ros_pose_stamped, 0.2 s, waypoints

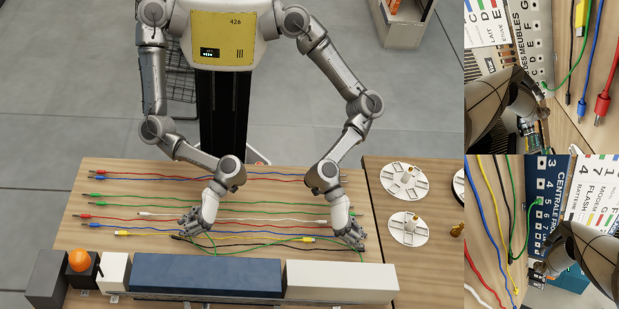R 700 -94 85, 14 -83 -54, 98 17 -1, 10, tips 15 32 134, 17 70 136, 7 47 80, -11 44 71. L 710 453 73, 26 80 -54, -95 31 0, 11, tips 15 -32 135, 16 -70 136, 7 -47 80, -11 -43 71. Base. Camera 1385 49 1246, -65 0 -76, -3 100 3
right_pose: {position: {x: 0.7003, y: -0.0938, z: 0.0850}, orientation: {x: 0.563, y: 0.674, z: -0.310, w: 0.364}}
right_gripper: {position: 0.0104}
right_thumb: {thumb_x: 0.0155, thumb_y: 0.0318, thumb_z: 0.1341}
right_index: {index_x: 0.0169, index_y: 0.0697, index_z: 0.1356}
right_middle: {middle_x: 0.0068, middle_y: 0.0471, middle_z: 0.0802}
right_ring: {ring_x: -0.0107, ring_y: 0.0438, ring_z: 0.0709}
left_pose: {position: {x: 0.7101, y: 0.4534, z: 0.0731}, orientation: {x: -0.514, y: 0.712, z: 0.280, w: 0.388}}
left_gripper: {position: 0.0105}
left_thumb: {thumb_x: 0.0154, thumb_y: -0.0316, thumb_z: 0.1345}
left_index: {index_x: 0.0164, index_y: -0.0698, index_z: 0.1356}
left_middle: {middle_x: 0.0066, middle_y: -0.0468, middle_z: 0.0797}
left_ring: {ring_x: -0.0111, ring_y: -0.0433, ring_z: 0.0709}
base: {forward: 0.0000, left: 0.0000, turn_left: 0.000}

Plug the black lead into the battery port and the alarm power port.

right_pose: {position: {x: 0.6980, y: -0.1063, z: 0.0721}, orientation: {x: 0.616, y: 0.622, z: -0.340, w: 0.343}}
right_thumb: {thumb_x: 0.0161, thumb_y: 0.0317, thumb_z: 0.1341}
right_index: {index_x: 0.0163, index_y: 0.0696, index_z: 0.1356}
right_middle: {middle_x: 0.0068, middle_y: 0.0471, middle_z: 0.0798}
right_ring: {ring_x: -0.0107, ring_y: 0.0437, ring_z: 0.0707}
left_pose: {position: {x: 0.7101, y: 0.4518, z: 0.0607}, orientation: {x: -0.565, y: 0.670, z: 0.309, w: 0.371}}
left_gripper: {position: 0.0106}
left_thumb: {thumb_x: 0.0154, thumb_y: -0.0318, thumb_z: 0.1345}
left_index: {index_x: 0.0161, index_y: -0.0698, index_z: 0.1354}
left_middle: {middle_x: 0.0062, middle_y: -0.0474, middle_z: 0.0793}
left_ring: {ring_x: -0.0111, ring_y: -0.0432, ring_z: 0.0703}
base: {forward: 0.0000, left: -0.0001, turn_left: 0.000}
